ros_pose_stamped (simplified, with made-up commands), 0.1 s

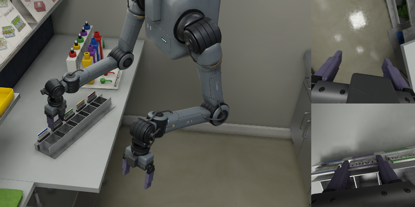R 513 -212 70, 9 -14 -99, -84 -54 0, 59. L 343 351 165, 16 7 -99, 42 -91 0, 94. Base. Camera 693 1194 1183, -36 -72 -60, -90 44 1
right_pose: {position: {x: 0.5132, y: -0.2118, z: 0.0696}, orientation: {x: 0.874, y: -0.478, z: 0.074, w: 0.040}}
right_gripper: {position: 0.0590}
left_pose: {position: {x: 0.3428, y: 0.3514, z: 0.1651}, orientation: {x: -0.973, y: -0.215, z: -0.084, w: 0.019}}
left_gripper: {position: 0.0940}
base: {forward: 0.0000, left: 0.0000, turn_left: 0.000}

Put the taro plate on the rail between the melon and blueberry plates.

right_pose: {position: {x: 0.5136, y: -0.2117, z: 0.0686}, orientation: {x: 0.874, y: -0.478, z: 0.074, w: 0.040}}
right_gripper: {position: 0.0740}
left_pose: {position: {x: 0.3428, y: 0.3515, z: 0.1651}, orientation: {x: -0.973, y: -0.215, z: -0.084, w: 0.019}}
base: {forward: -0.0001, left: 0.0000, turn_left: 0.000}
